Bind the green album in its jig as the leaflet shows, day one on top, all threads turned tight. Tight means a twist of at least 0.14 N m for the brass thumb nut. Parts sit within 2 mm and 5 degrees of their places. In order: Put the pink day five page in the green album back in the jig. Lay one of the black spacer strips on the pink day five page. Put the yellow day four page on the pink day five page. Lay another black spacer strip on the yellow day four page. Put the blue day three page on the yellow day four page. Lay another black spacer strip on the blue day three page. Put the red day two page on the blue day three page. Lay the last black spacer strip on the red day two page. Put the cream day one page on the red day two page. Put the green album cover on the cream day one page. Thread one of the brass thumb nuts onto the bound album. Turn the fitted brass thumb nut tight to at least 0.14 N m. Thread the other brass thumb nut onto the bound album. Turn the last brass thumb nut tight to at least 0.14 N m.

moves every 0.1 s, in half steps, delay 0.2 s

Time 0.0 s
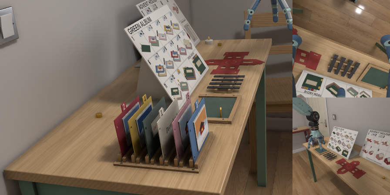C521 R599578596501600500454500411142t500418647i571541647m429541647e670465590

hold
B504502502
B515508508
B529515515
B541522521
B547526525
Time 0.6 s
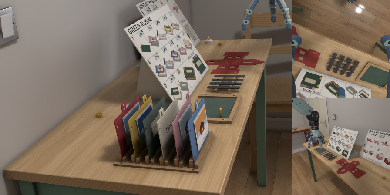C521 R596577594500600500455500411142t500418647i571541647m429541647e668465589

B549526526
B544524524
B536519520
B524513513
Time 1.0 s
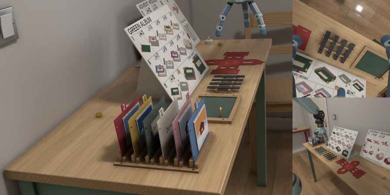C521 R574578587501600500461500408142t500418647i571541647m429541647e646465587

B510505505
hold
hold
hold
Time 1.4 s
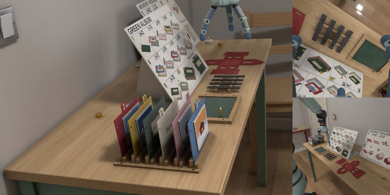C521 R560578582501600500465501406142t500418647i571541647m429541647e632465585

hold
hold
hold
hold
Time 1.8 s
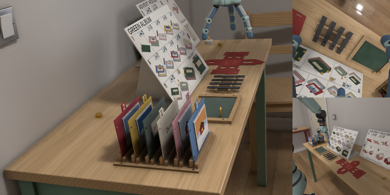C521 R562578583501600500465500406142t500418647i571541647m429541647e633465585

R495504492496502500500t500512500i490494500m510494500
R488508480489504500500
R485510473485506501500t500511499i491495499m509495499
R484512468482506502500t500507499i491495499m509495499
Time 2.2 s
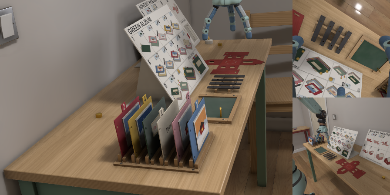C521 R561578582501600499464499407142t500421647i568539647m432539647e633466585

R483512466480506501500t500506500i490495500m510495500
R483512466480508501500t500505500i490494500m510494500
R483512466480508501500t500506500i489494500m511494500
R483512466480506503500t500507500i490494500m510494500
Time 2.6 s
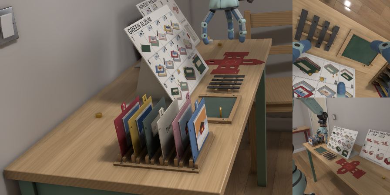C521 R557581574500599485459486410110t500435647i553531647m447531647e629467585

R483514466480506503500t500508500i490494500m510494500
R483514466478508500500t500508500i490494500m510494500
R483514466478508500500t500509500i490494500m510494500
R483514466480506501500t500509500i490494500m510494500
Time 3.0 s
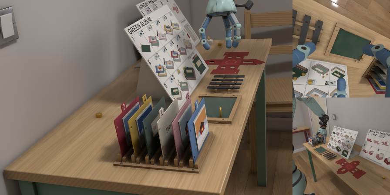C521 R554583566497595470455472415085t500444647i541524647m459524647e624469585

R483512466481506504500t500510500i490494500m510494500
R483512466480508503500t500512500i489494500m511494500
R483514466480508501500t500512500i489494500m511494500
R482514468480506501500t500512500i489494500m511494500
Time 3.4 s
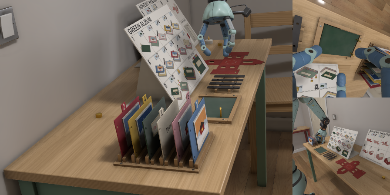C521 R550586558494590457451460423059t500455647i530517647m470517647e619471586

R483512466480506501500t500512500i489494500m511494500
R483512466480508501500t500512500i495497500m505497500
R483514466480508503500t500512500i496497500m504497500
R483514466480506503500t500504500i498498499m502498499
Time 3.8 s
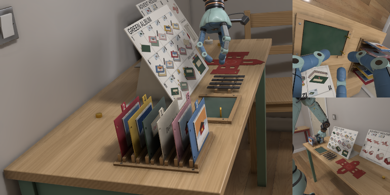C521 R546589550492583445447449432030t500471647i517510647m483510647e614475586

R483514466480506501500t500507497i487492494m513492494
R481514465480508501500t500505500i499500500m501500500
R483514466480508501500t500508497i491495496m509495496
R483514466480506503500t500515493i484491489m516491489
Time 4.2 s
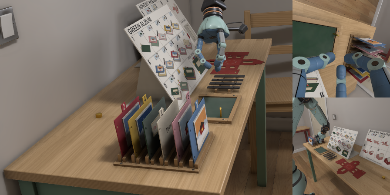C521 R542592542488574434444440443012t500481645i510505644m490505644e608479586

R483514466480506503500t500500501i504503502m496503502
R483514466480508501500
R484514464480508501500i508506504m492506504
R484514464480508501500
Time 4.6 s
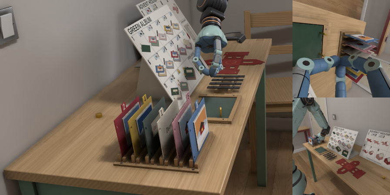C521 R538595534483563424442431456004t500488644i508504644m492504644e601484585

R483514466480508501500
R483514466480506503500
R484514464480506503500
R483514466480508501500
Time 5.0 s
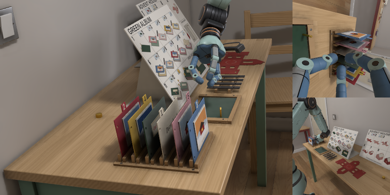C521 R534597526478551417440426470016t500484646i514508646m486508646e595490583

R483514466480508501500
R484514464480508501500
R484514464480508501500
R484514464480506501500
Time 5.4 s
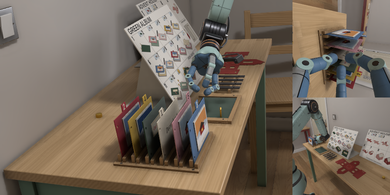C521 R530600518473538412440422484016t500484646i514508646m486508646e588497581

R484516464482506502500
R485516462487504501500
R488516465
R489512472497502501500
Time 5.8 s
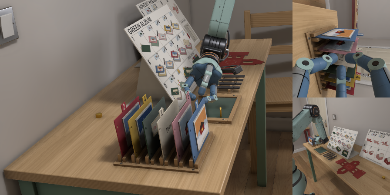C521 R527603510469526409440420498016t500484646i514508646m486508646e582506577

R496508483
hold
R500500500
hold
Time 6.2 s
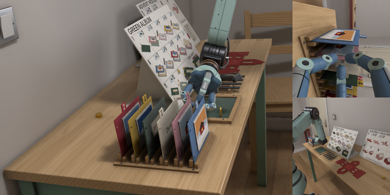C521 R525605505468524408440420500016t500484646i514508646m486508646e580511573

R498500499
R495500492
R491500484501500498500
R491502479
R490504477
